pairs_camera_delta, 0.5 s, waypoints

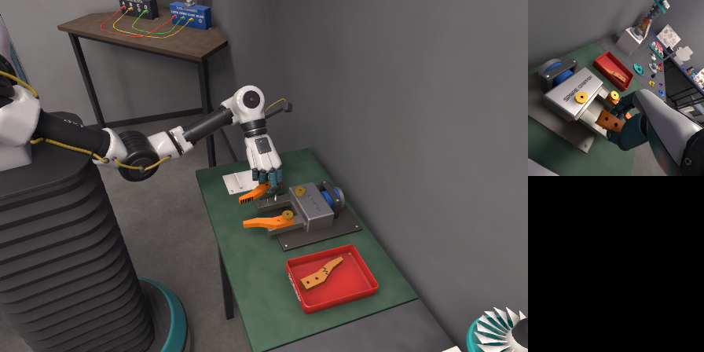R 14 22 971, -1 77 64, 41 59 -70, 22, tips 14 28 124, 23 65 125, 6 65 125, -10 43 55, -22 42 51. Base. Camera 751, 1 -76 -65

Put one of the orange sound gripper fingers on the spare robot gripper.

position x=+0 y=+11 z=+5 rotation rx=+0.1 ry=+3.6 rz=+3.1 grip=-15 thumb thumb_x=+4 thumb_y=+27 thumb_z=-10 index index_x=-2 index_y=-14 index_z=-4 middle middle_x=+0 middle_y=-12 middle_z=-5 ring ring_x=+0 ring_y=+0 ring_z=+0 little little_x=+0 little_y=+0 little_z=+0 | base forward=+0 left=+0 turn_left=+0.0
